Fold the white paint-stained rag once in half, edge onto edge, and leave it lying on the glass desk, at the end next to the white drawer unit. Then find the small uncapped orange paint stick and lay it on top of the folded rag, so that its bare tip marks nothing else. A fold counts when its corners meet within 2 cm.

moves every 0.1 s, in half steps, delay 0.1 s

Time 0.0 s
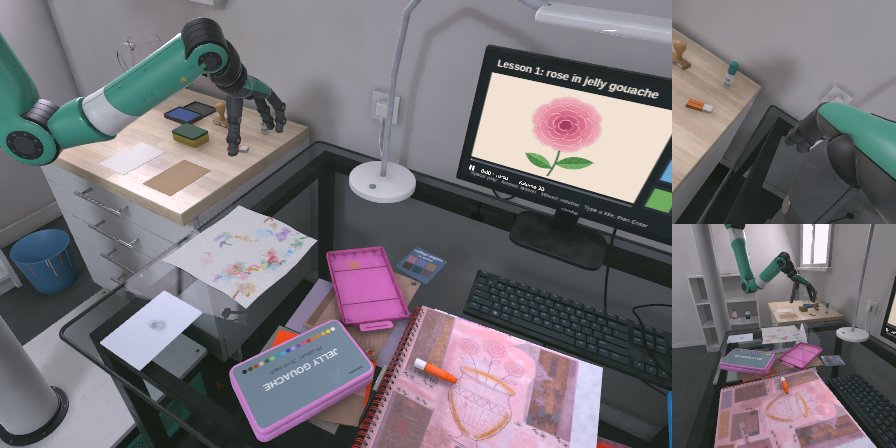C539 R451622479500600500553500585119t521486652i530630654m506630655

hold
Ri499500500m500498500
Ri497500500m500476498
Ri494500500m501446482
Ri493500499m502433454
Rm502451448
Rm502478462
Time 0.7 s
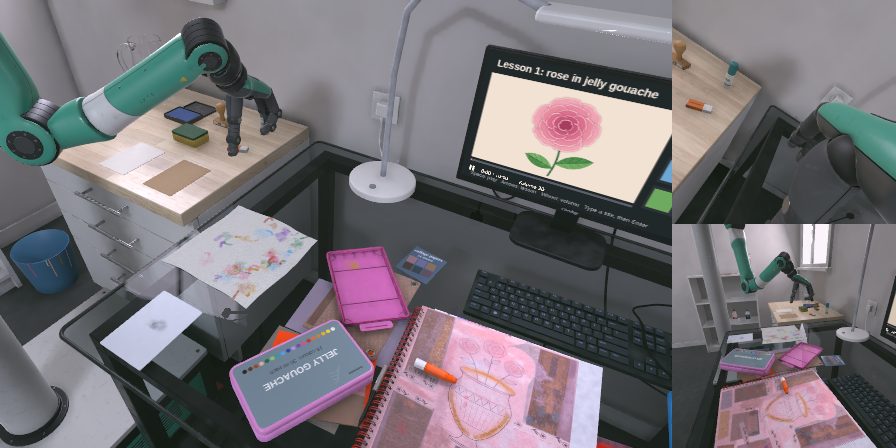C539 R451622479500600500553500585090t521486652i523627654m507566624

hold
Rm501498492
Ri499499500m500500494
R500500496500502500500t500506501i499494500m500500496
R501500490500508500500t500511501i500489500
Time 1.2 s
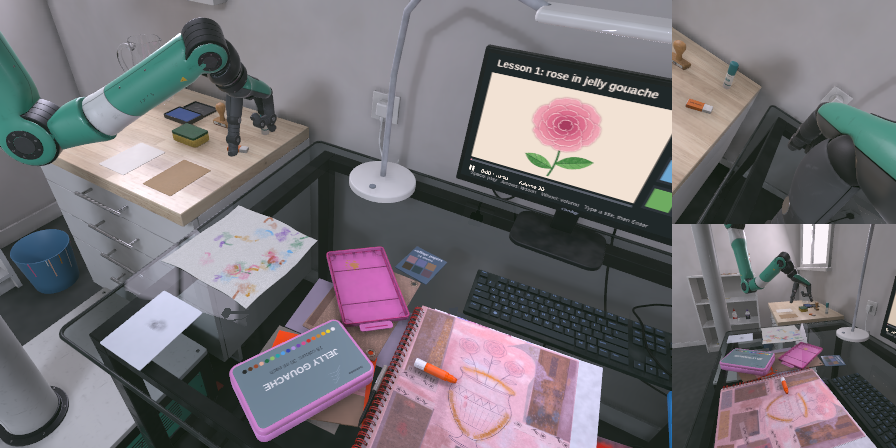C539 R451622479500600500553500585082t521486652i522623655m509554594

R500500481500516500500t500513501i500491499
R500502469500522500500t500513500i500495498
R501506460500530500500t500512500i500494499
R502508454500536500500t500512500i500490500
R500512451498538501500t500512500i500487500
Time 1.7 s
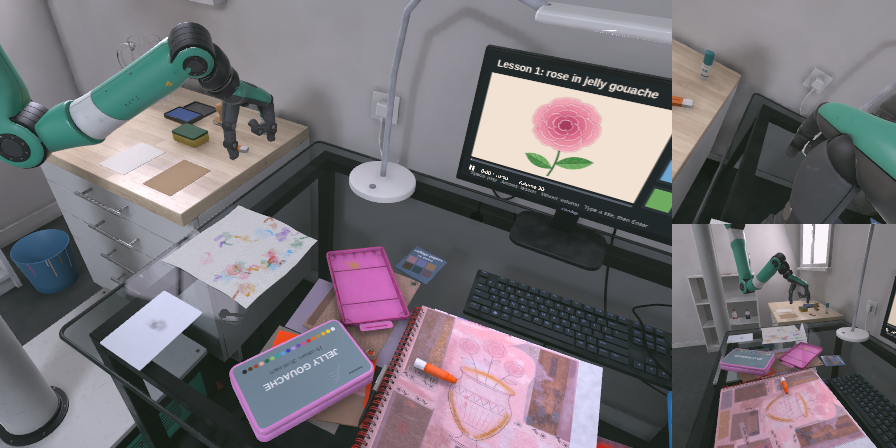C539 R451623471500600500569500572055t522506653i522609655m509554593

R497514450497538499500t500511500i500488500
R498516452499540498500t500510500i500488500
R498520452500540500500t500509500i500495500
R498524454498538501500t500508500i500495500
R499524456497538499500t500502500i501495500m500500499
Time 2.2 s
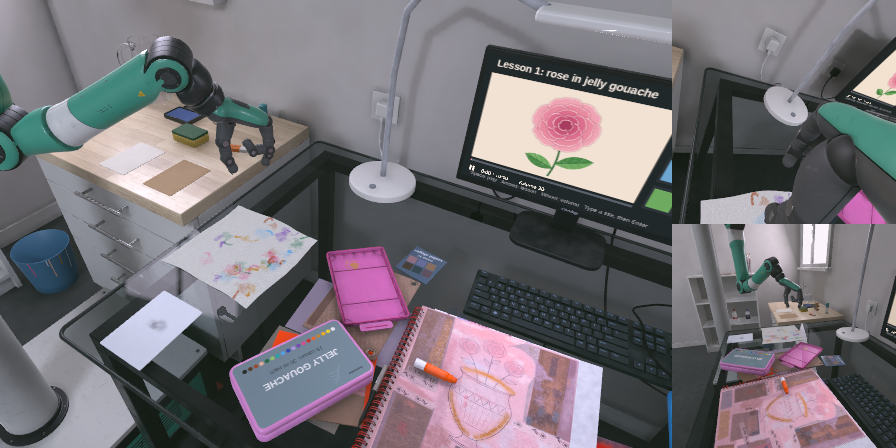C539 R451627458499600501591500541032t522522653i522593655m509554593

R499526456497538499500t501512498i502483497m500500497
R501528457499540498500t500501500i500499500m500501500
R501530457499540498500t500509499i500494499m500500499
R502530458498538501500t499496501i499508502m500500502
R502532461498538501500i499505501
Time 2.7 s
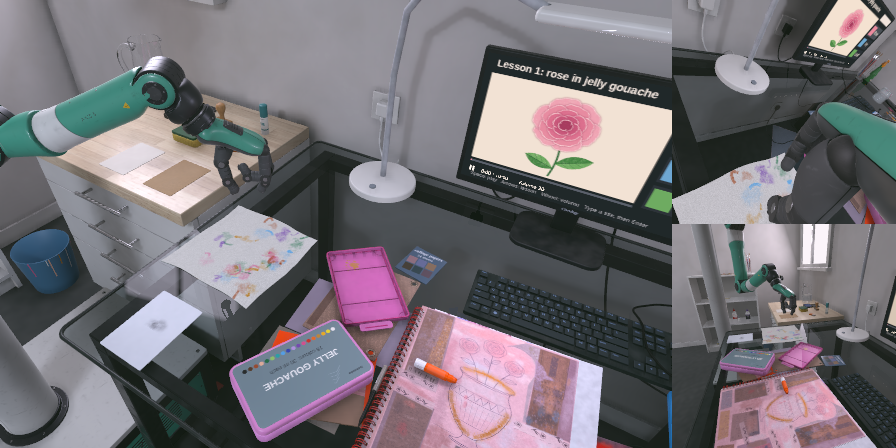C539 R451635445500600501600500505019t522530653i523584654m509554592

R505532462499538498500
R505534462497540499500
R507534463498540501500
R508532464500536500500
R508528467499534498500
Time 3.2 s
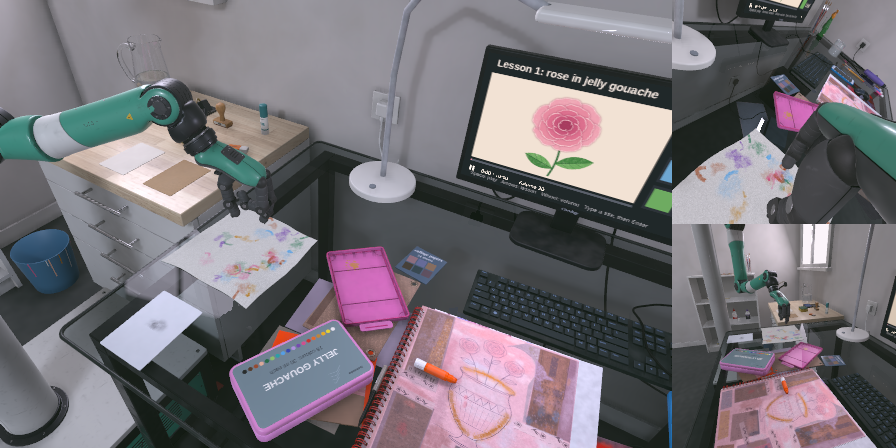C539 R452644435499600501595501468026t521526653i522590655m509554593

R508524471497530499500
R508520479498524501500
R505514485498516501500
R501508490497510499500
R501504494500506500500
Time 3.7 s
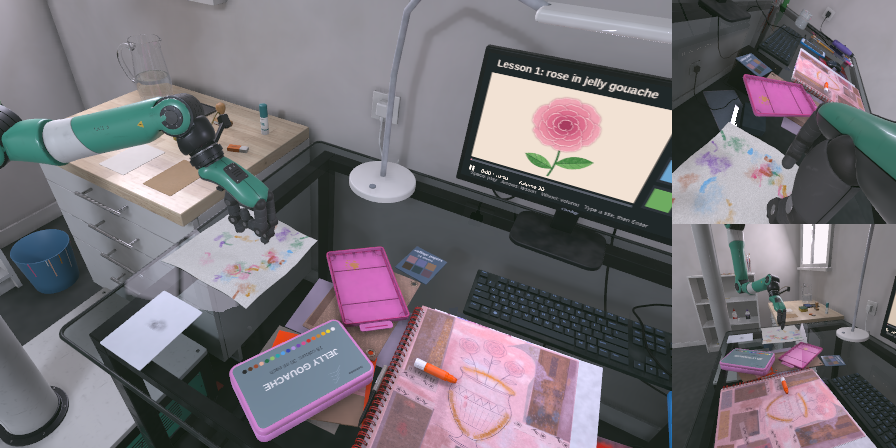C539 R454650428499600500585501447026t521526653i522590655m509554593

R502502499500502500500
hold
hold
R519514486
R537530472
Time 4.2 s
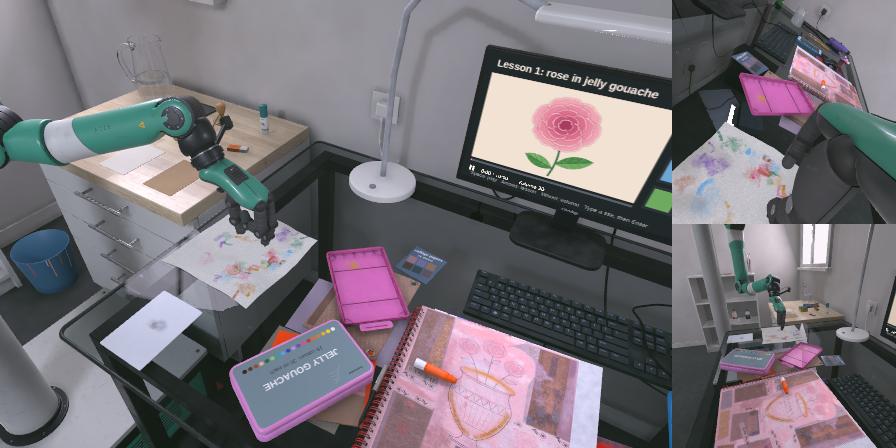C539 R455650427499600500584501446026t521526653i522590655m509554593

R539536471
R530538479
R518538487
R509534492
R502528496
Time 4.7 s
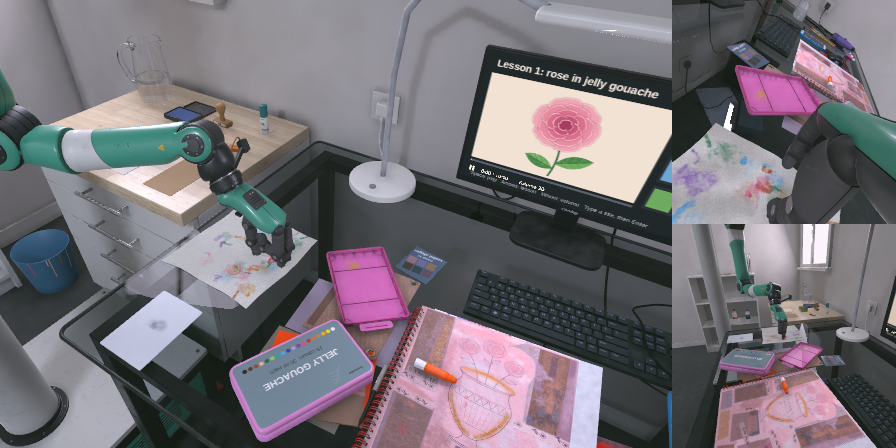C539 R463661422499600500584501446026t521526653i522590655m509554593

R500520500
R498512501
R497512502i500502500
hold
Rt501500500i500503500
Rt501504500i500499500
R496510500t501505500i501496500
R496506500
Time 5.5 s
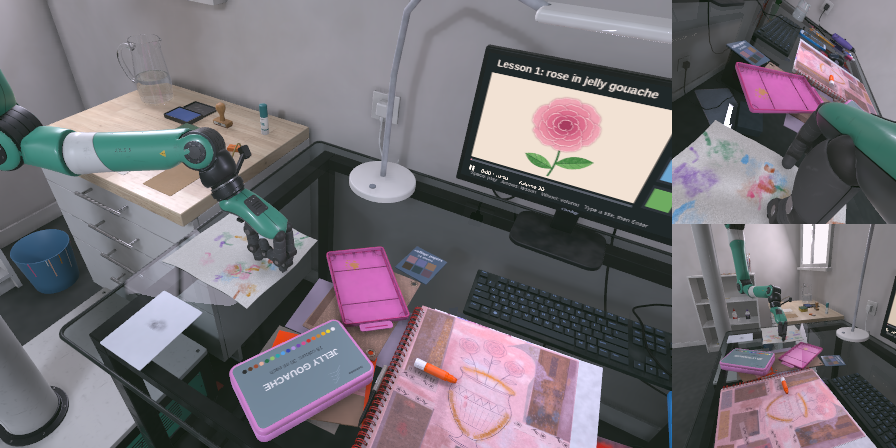C539 R463663421500600500584500446026t521526653i522589654m509554593

Rt500504500
Rt500504500i500497500
R498506501t500504500i500497500
Rt500504500
Rt500504500i500497500
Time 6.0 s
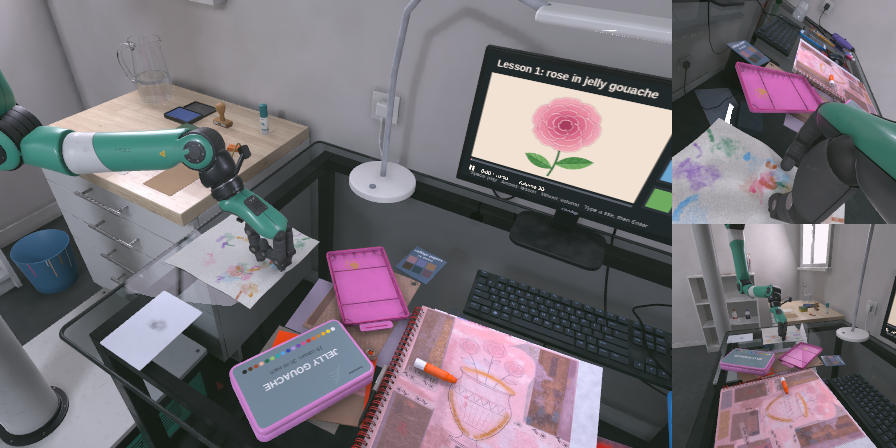C539 R463663421500600500584500446017t521532653i523585654m509554593

Rt500504500i500497501
Rt500504500
Rt500504500i500496500
Rt500504500i501494500
Rt500504500i501494500
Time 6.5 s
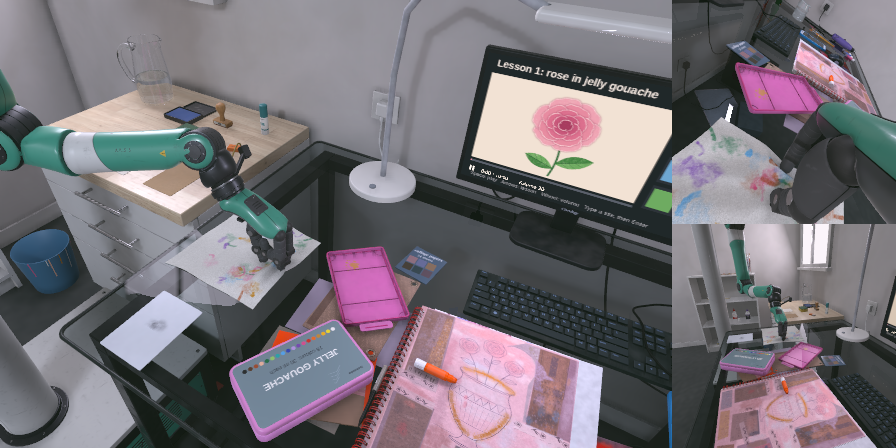C539 R464663421500600500584500446010t522538653i523582655m509554593

Rt500504500i501495500
Rt500504500i501494500
Rt500504500i501495500
Rt500504500i501495500
Rt499504500i500495500
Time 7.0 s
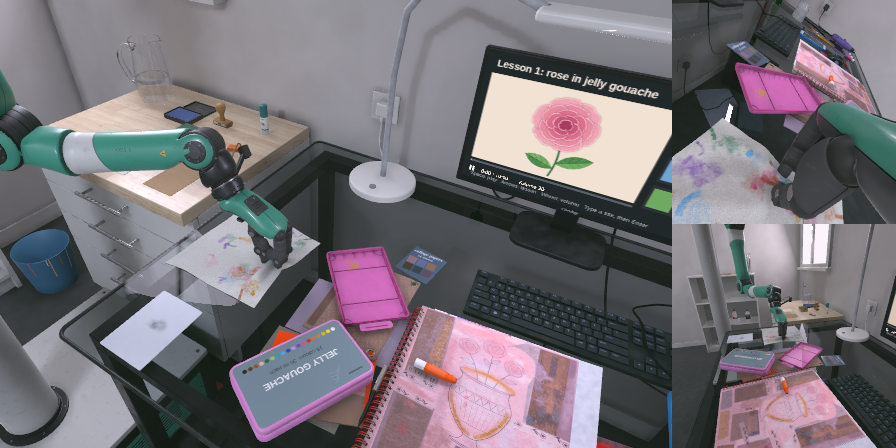C539 R464663421500600500584500446000t522544653i524573655m509554593

Rt499504500i500495500
Rt500505500i500495500
Rt501505500i501495500
Rt501506500i501494499
Rt500505499i500498499
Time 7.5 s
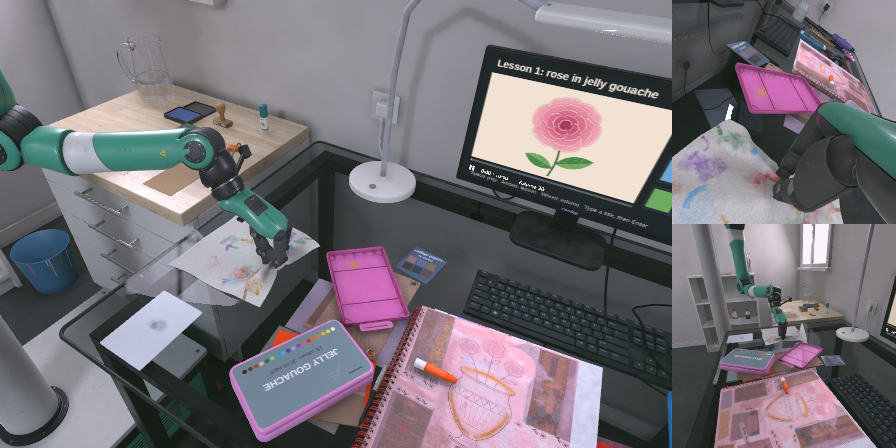C539 R464663421500600500584500446000t521547654i525567656m509554593

Rt502517495i503484495m500500498
Rt503529488i505471488m500499496
Rt505539482i507463481
Rm500500496
Rm500500496
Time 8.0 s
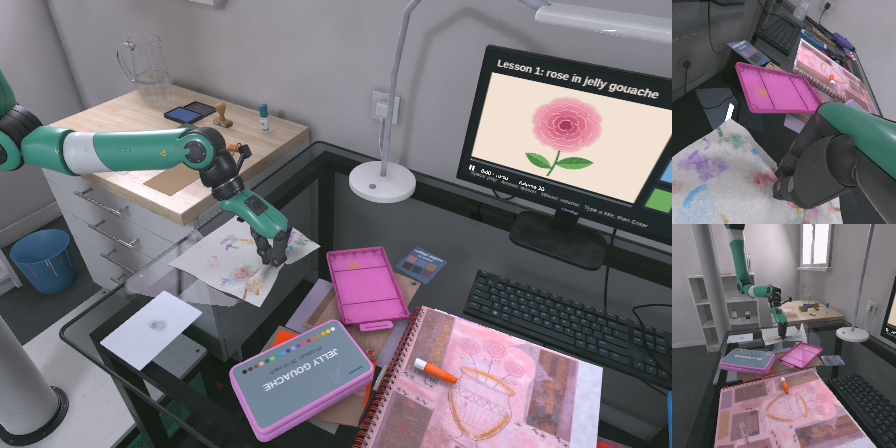C539 R463663421500600500584500446000t521549654i526567656m509554590

Rt505537483m500500496
R496504500500500500500m500500496
R490488504499500494500m500500496
R485470507495500489500m500500496
R478460514494500483500m500500496
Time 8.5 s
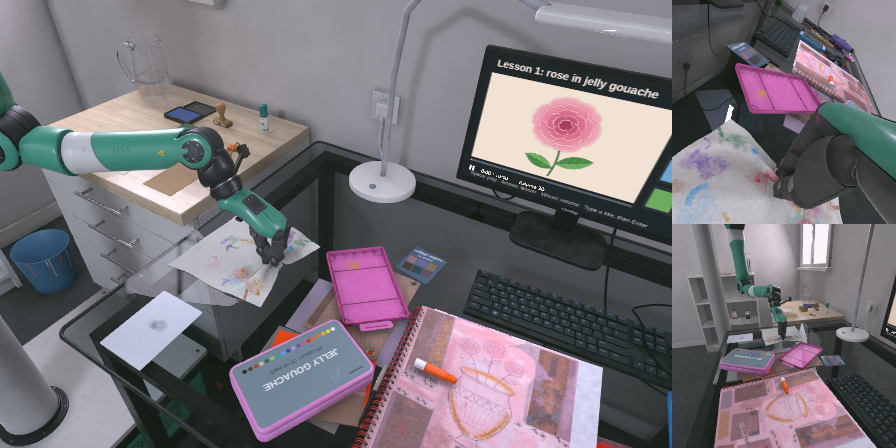C539 R463662422502600500584498446000t521550654i525567656m509554584

R469460519495500480500m500501497
R462466521494498475500
R457472526493498474500m500502499
R452482529492498472500
R449492532492498472500
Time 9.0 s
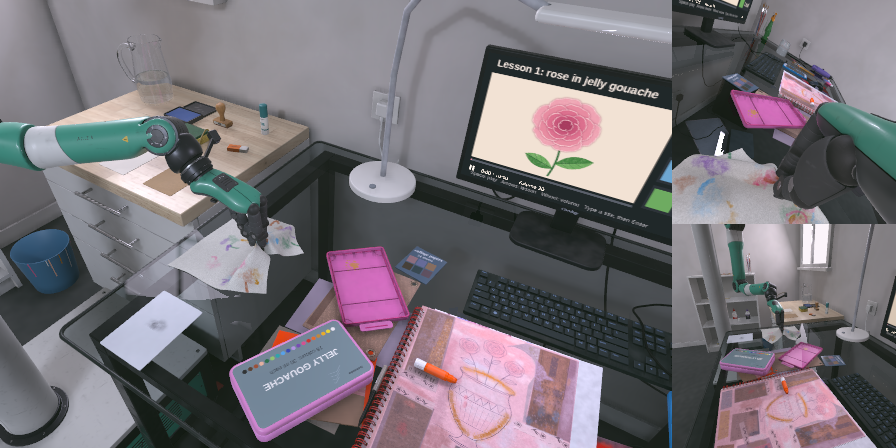C539 R455652427522597494582478447000t521550654i525567656m509555579

R446500531491498470500i507463482
R446506531492496468500
R451514531492494468500
R454520528490494469500
R457526526492494472500
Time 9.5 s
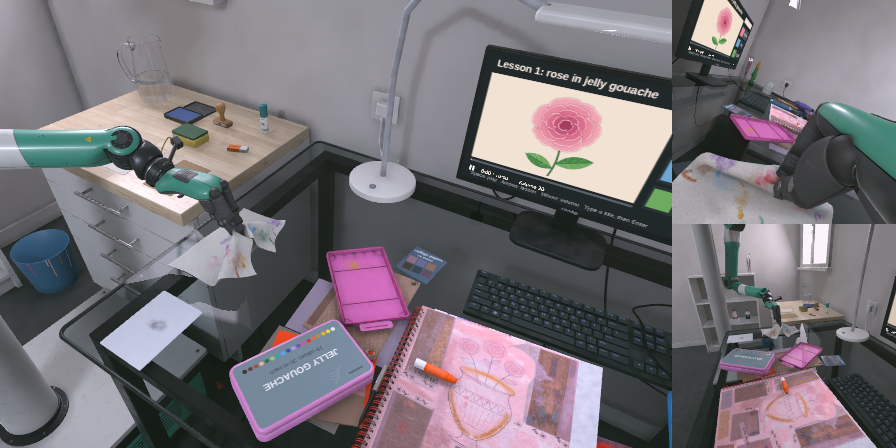C539 R442652434549586487573451452000t520549654i525567656m509556579

R464530525492494476500
R474532519495496484500
R482530513497498492500
R490518506
hold
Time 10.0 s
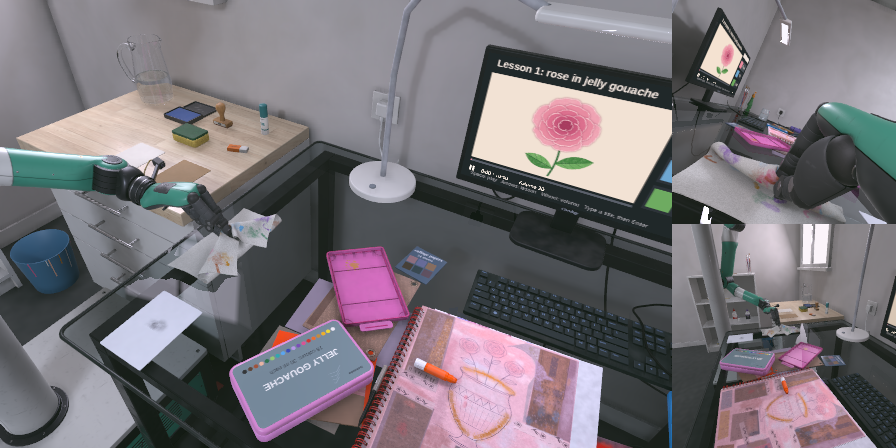C539 R434659440565575485564436459000t520549654i525566656m509556579

hold
hold
R500496500
R500492500t504529488i505472487m500499502
R502484499499494506500t502510495i501492496m500498508
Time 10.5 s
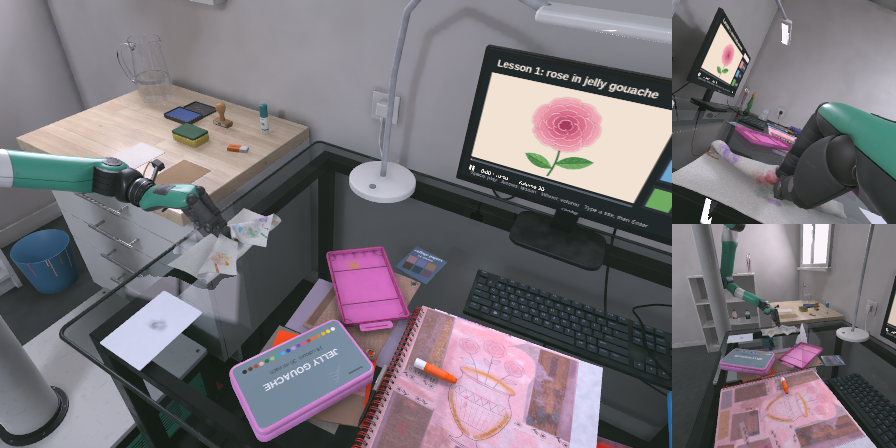C539 R433659440565575485564436459000t520549654i525566656m509556579

R505478497498488513500t501495499i499506499m500499508
R510478496500484514500t501492499i499508499m500500508
R514480496498484515500t502491500i499509500m500500507
R515480493498484515500t500494500i499505500m500499505
R517482494498484515500t500499500m500500503
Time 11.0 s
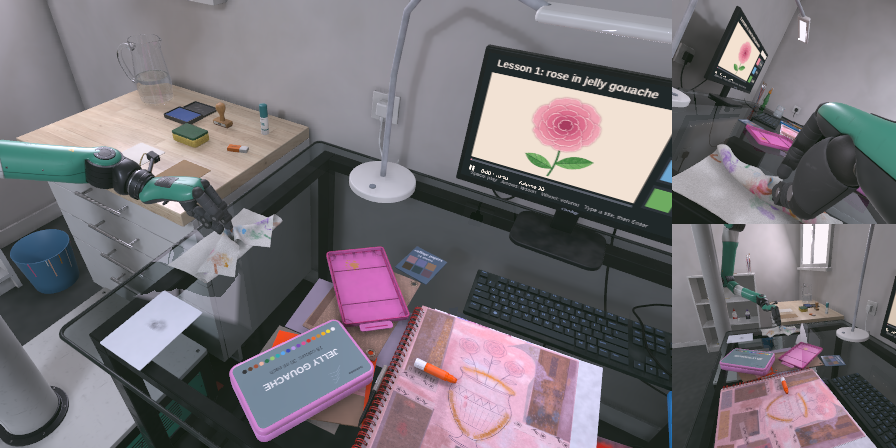C539 R435655440557581490575443467001t521543653i524574655m509554590

R517486494498484515500i500499500
R519490493498484513500
R522492494497486511500
R522494494498486513500
R522498494498484515500
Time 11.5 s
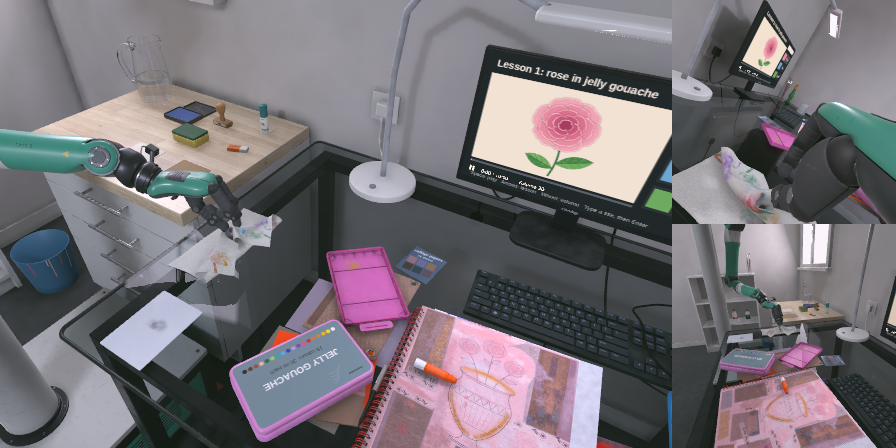C539 R440651438547588495586453479003t521541653i524575655m509554593

R528500492497480518500
R534502493497476521500
R535504492498474523500
R535506492497472525500
R529506494496476524500
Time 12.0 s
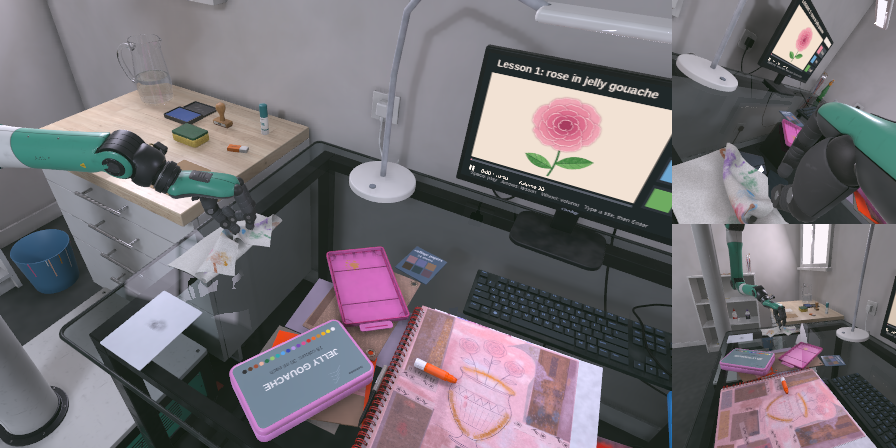C539 R447652436531595501595469498003t521541653i524575655m509554593

R516502495498486513500
R503498498500496504500
hold
hold
R501520494501500497500
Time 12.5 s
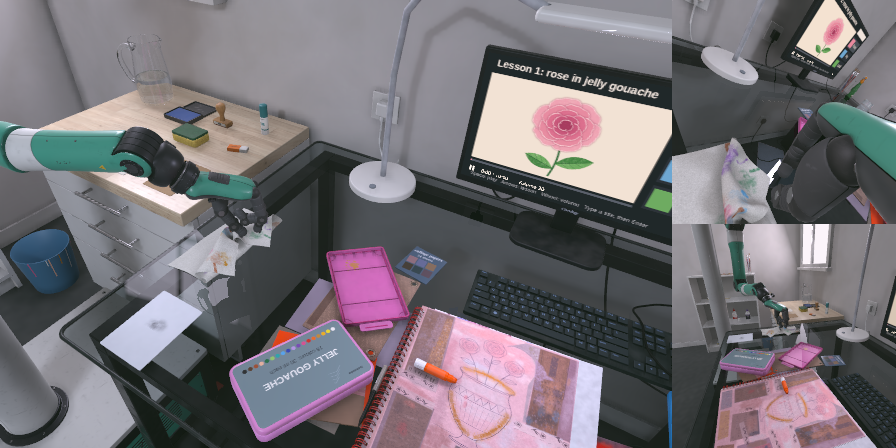C539 R451653435520598502597480510003t521542653i524575655m509554593

R500536488
R496534490
R493522497498500501500
R485514498498500504500
R476508499500500507500
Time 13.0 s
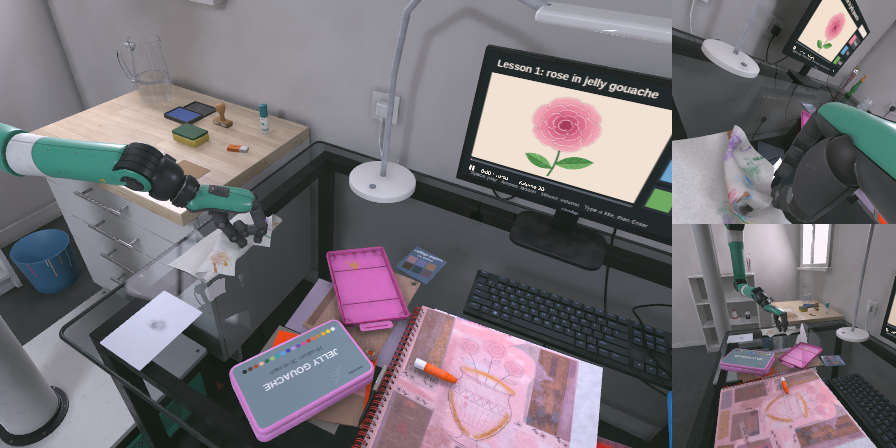C539 R450660433521598502597479510003t521542653i524575655m509554593

R468504498499500517500
R466504498498500527500
R473506498498500534500
R485508498496500535500
R494504499496502524500t500502500i500498500
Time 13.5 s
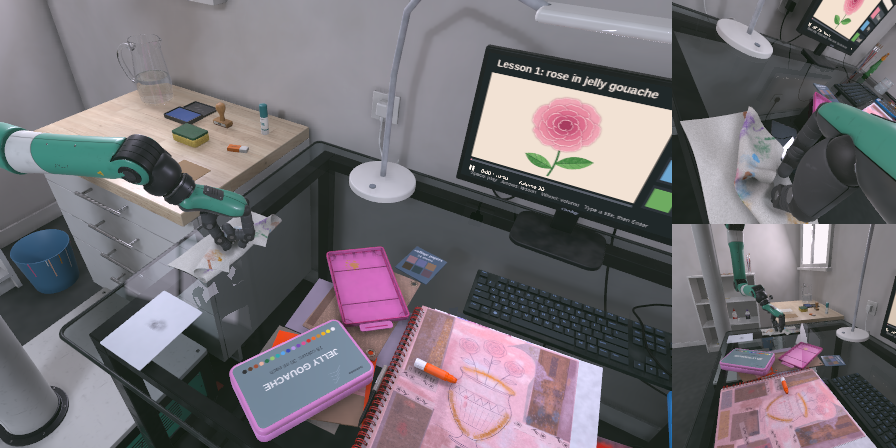C539 R442662433502600501599498510003t521542653i524575655m509554593

Rt501506499i501494499m500500497
Rt501509497i502490497m500499496
R500500500t500507498i501493498
Rt500502500i500499500m500500496
Rt499499501m500500496
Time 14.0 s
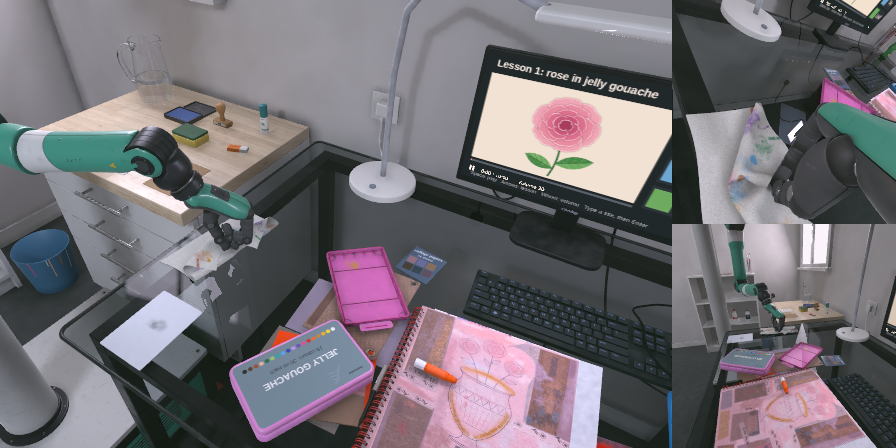C539 R440662432492600499599508509000t522549651i525567653m509554589

Rt500498501i500502501m500500496
Rt499493501i499507501m500500506
R493500500502498499500t500490501i499510501
R476500499501496497500t500486501i498514501
R466500498500494496500t500484500i498516500
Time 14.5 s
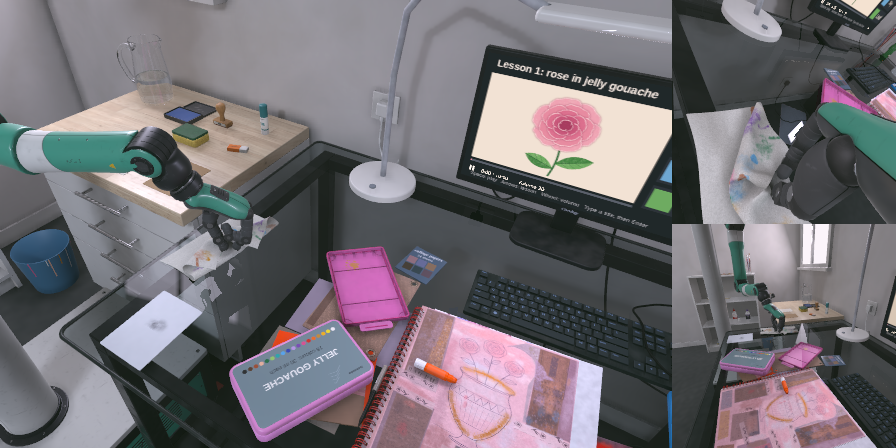C539 R440662432492600499599508510001t521543653i524574654m509554591

R467500497500494496500t500483501i497519500
R474502495501494497500t500482500i498521499
R475502494502494499500t500482500i499522499
R475502494500494500500t500482500i500524499
R477500493500494500500t500482500i501526498
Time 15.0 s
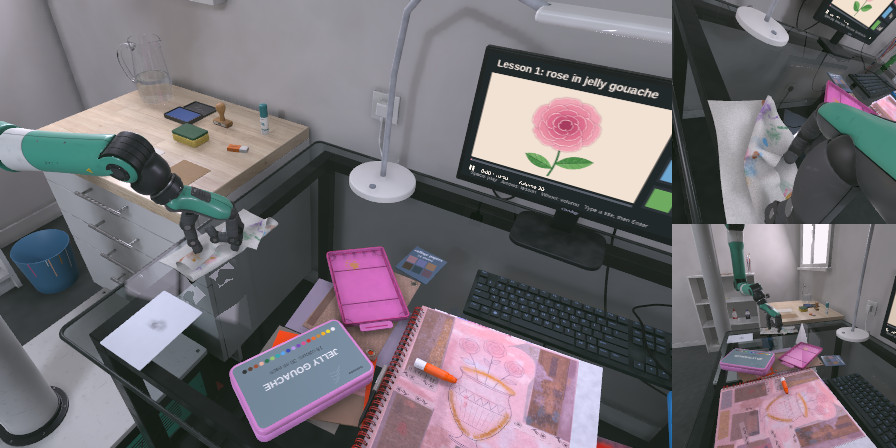C539 R432663431496600500599504516040t521518653i521602654m509554592

R477500493500494500500t500482500i501526496
R476502491500494500500t500483499i500511499
R481500493499496498500t500488499i500501501
R491496496i500495502
R497486499
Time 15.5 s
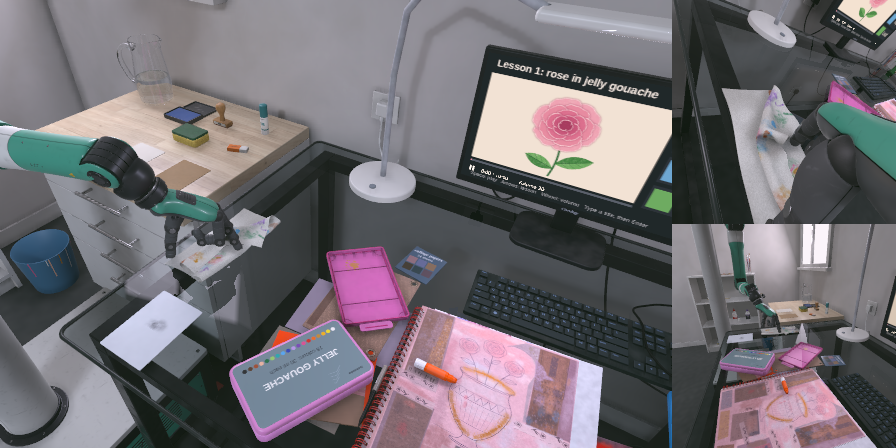C539 R426663429497600499598503521082t521490653i522631652m509554592

R500466500i500498501
R500462500
R500480500
hold
hold
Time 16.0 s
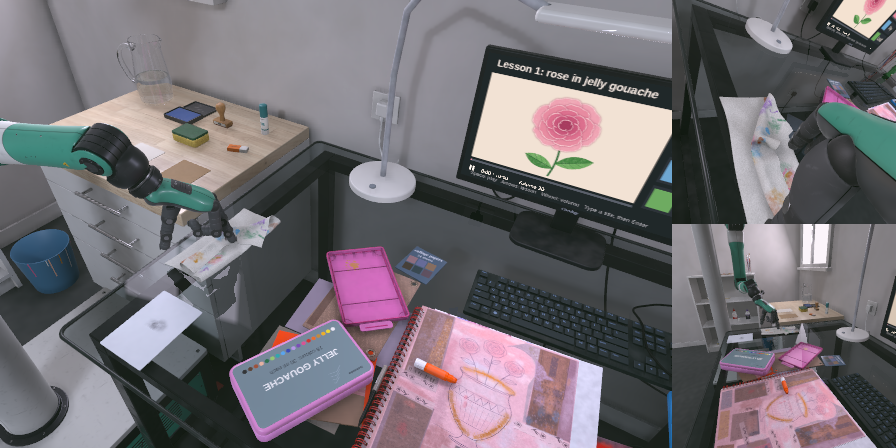C539 R425656429497600499598503521081t521488652i522626654m509554592

hold
R503496501501490502500t500507501i499495501
R507492500499480503500t500513501i499489501
R514486500497464502500t500513500i500488500
R521482499495450503500t500510500
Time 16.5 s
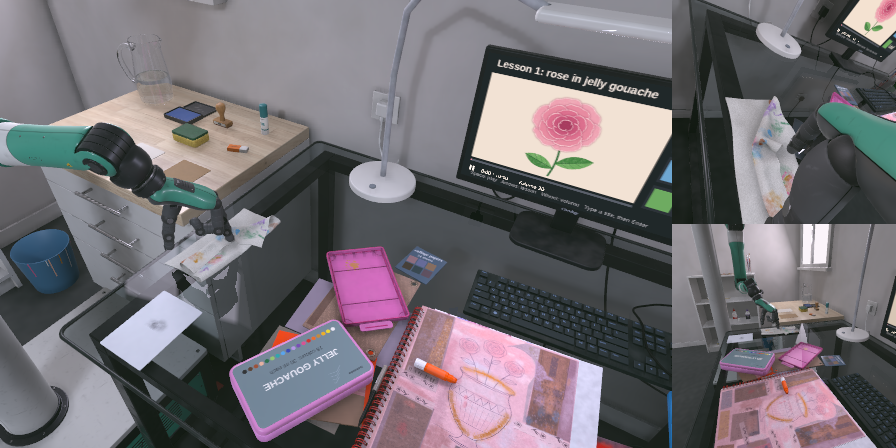C539 R426655429496600498595505532067t521498654i521616656m509554592

R525484499494436506500t500510500i500494499
R528486499494426509500t500512500i500491500
R529490498494424509500t500511500i500489500
R529496498494424506500t500510500i500489500
R527506498494428506500t500509500i500489500
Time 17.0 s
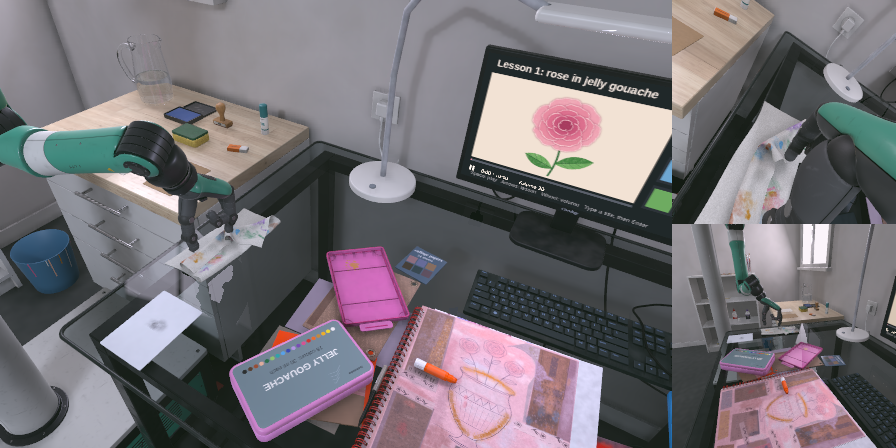C539 R433652428496599488556513582043t521514653i521602655m509554592

R522512498494436506500t500509500i501488500
R519516500494448506500t500509500i501488500
R516516499496460505500t500509500i501487500
R511514498498472504500t500510500i501487500
R504512500499484503500t500510500i501489500
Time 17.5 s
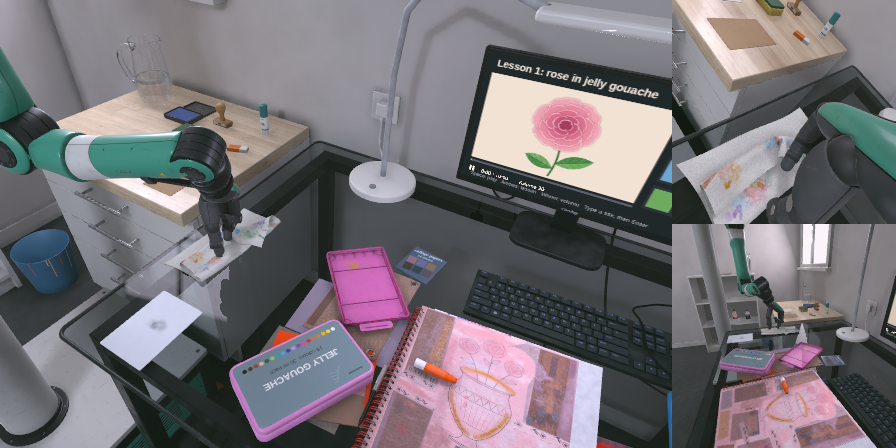C539 R439656428499598481508519598021t521528654i523584655m509554592

R503518501500494500500t500511500i501494500
R501522502t500503499i500496499
R499520503503500501500t501512497i502486496m500500498
R500512507507500500500t500504500i500499500m500500501
R502506515515500498500t501507498i501495498m500500499
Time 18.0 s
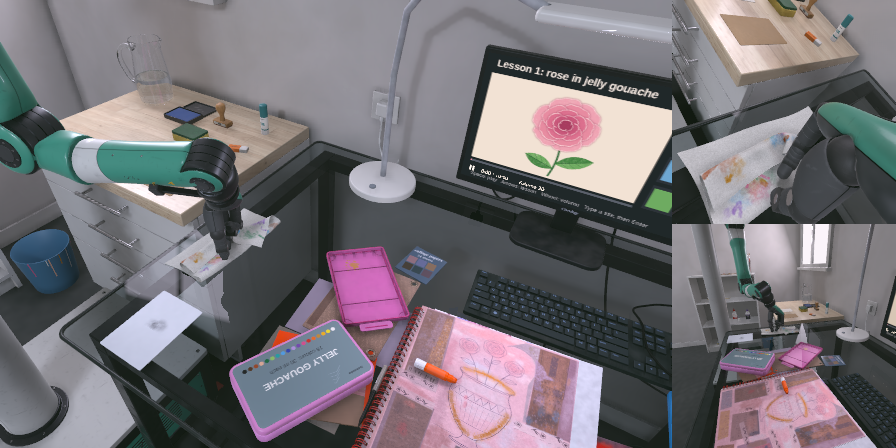C539 R439661428499599483502517598000t522541652i525569653m509554592

R501504521522500498500t501515495i502488495m500500497
R501506513532500499500t500499500i500502501m500500501
R500508504537500498500t500504499i500498500m500500499
R499504498523500500500t500504499i500497499m500500496
Rt500504500i500496499m500500496
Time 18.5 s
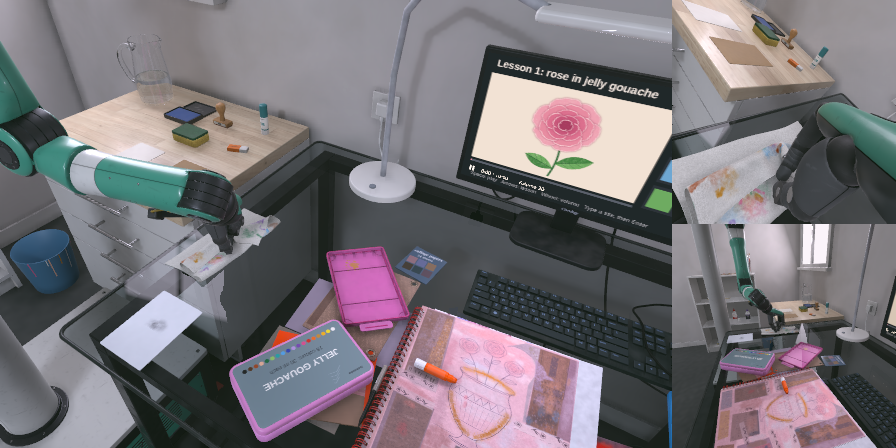C539 R439663433500600508503492600000t522547651i525567653m509554591

Rt500500501i500501500m500500496
R500500500500500500500t500498501i500502501m500500496
R499500503t500497501i500502501
R501500513498500501500t499485504i498515504m500499500
R501500525496500500500t499463504i496540504m500500505
